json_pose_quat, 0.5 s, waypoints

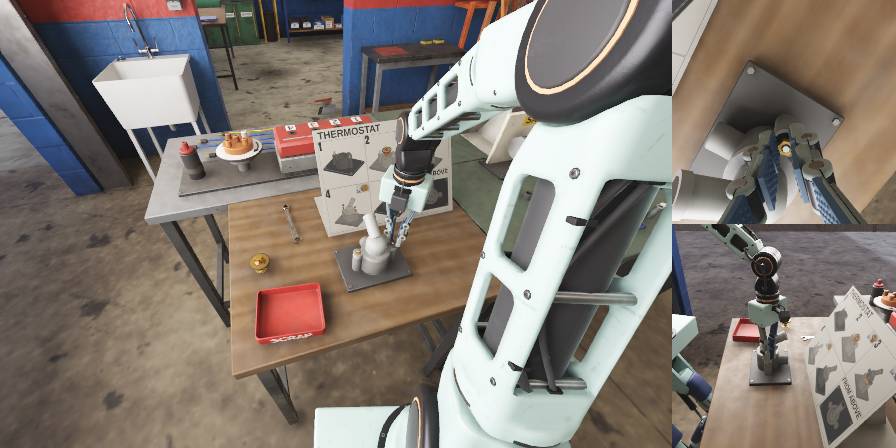R 455 -22 958, 0 -1 -100, -47 -88 0, 12. Base. Camera 2 133 1459, 71 -1 -71, -2 -100 0
{"arm": {"position": [0.455, -0.022, 0.958], "rotation": [0.002, 0.970, -0.243, 0.001], "gripper": 0.012}, "base": [0.000, 0.000, 0.000]}

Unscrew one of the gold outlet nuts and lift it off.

{"arm": {"position": [0.455, -0.021, 0.958], "rotation": [-0.001, 0.990, -0.138, -0.001], "gripper": 0.027}}
